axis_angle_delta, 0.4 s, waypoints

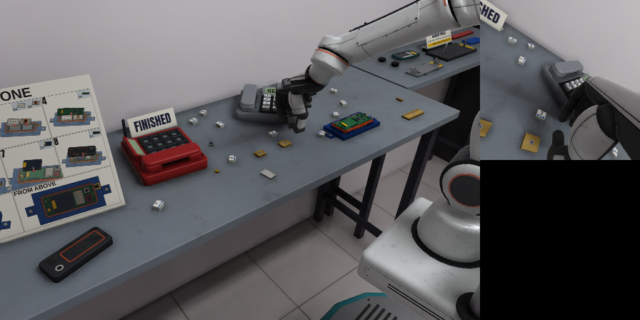R 560 -17 32, -1 -3 -100, 93 -37 0, 7, tips 24 45 155, 25 87 157, 9 61 106, -14 57 94, -30 56 84. Base. Camera -55 822 616, 57 -59 -56, -71 -71 2

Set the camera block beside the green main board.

position: 5.0 9.2 -1.0; rotation: 0.17 -0.09 -0.98 5.9; gripper: 0.7; thumb: 0.0 0.1 0.0; index: 0.1 -0.3 -0.1; middle: 0.0 0.1 -0.1; ring: 0.0 0.0 0.0; little: 0.0 0.0 0.0
base: 0.0 0.0 0.0
